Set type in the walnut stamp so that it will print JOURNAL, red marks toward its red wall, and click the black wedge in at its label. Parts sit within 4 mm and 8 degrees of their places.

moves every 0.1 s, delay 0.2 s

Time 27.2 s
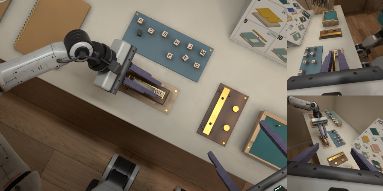C585 R555767245458559569586501551128e626779166 L510810279570565470460500408021e396762263

L499502519500482500500
L499503519500482500500
L499503518500482499500
L499503518500481500500
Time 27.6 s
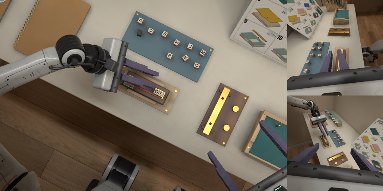C585 R555767245458559569586501551128e626779166 L509809285575565485481500402021e392762260

L498504519500481500500
L498503519500482500500
L499504518500482500500
L499503518500481500500
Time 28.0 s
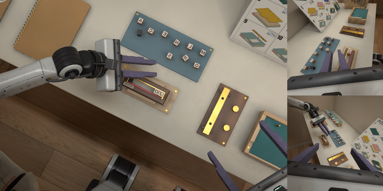C585 R555767245458559569586501551128e626779166 L509811294576564509512500401021e389761257

L499503518500481500500
L499503519500481500497e505498506
L499504519500481500497
L499503519500481500500
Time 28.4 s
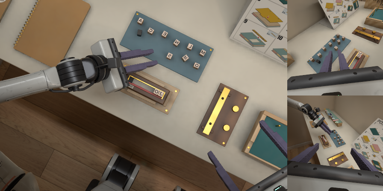C585 R555767245458559569586501551128e626779166 L508812302570565530539500408021e390761258

L498503519500481500500
L498502519500481500500
L499503519500481500500
L499503519501481499500
